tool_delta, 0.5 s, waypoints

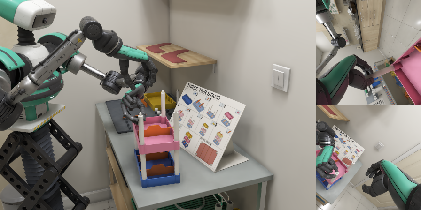R -65 252 879, 14 99 8, 87 -16 47, 29, tips 15 25 124, 21 69 125, 4 69 125, -12 70 122, -28 72 109. L -84 416 997, 39 51 -77, 90 -6 42, 10, tips 15 -31 125, 24 -55 125, 7 -58 126, -10 -42 58, -21 -41 52. Base. Camera 694, -1 34 94, 100 4 0

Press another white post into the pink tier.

R500500500500500500501t500500500i500500500m500500500r500500500l500500500 L501499500500500500504t500503500i500497500m500497500r499500500l501501501 B500500500
